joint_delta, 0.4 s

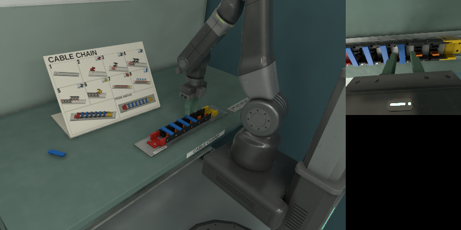R joints -14 25 122 0 34 7, 360 8 69, 0 0 -100, 12 -99 0, 32. Torso joints 478. Base. Camera -262 686 593, 63 -59 -52, -65 -76 8

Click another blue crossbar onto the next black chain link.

R608521407501572236500 B500500500
